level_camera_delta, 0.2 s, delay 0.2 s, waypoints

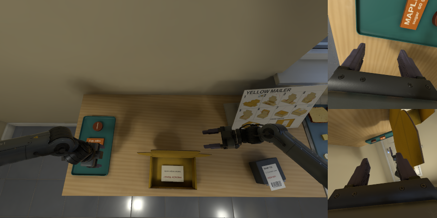R 203 746 132, -93 37 -3, -3 -15 -99, 60. L -313 781 56, 0 100 0, 4 0 100, 75. Base. Head 0 69. Camera 1763, 0 93 36, 100 0 0

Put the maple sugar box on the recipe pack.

R501500500 L423519563500498501500 B500500500 E501500
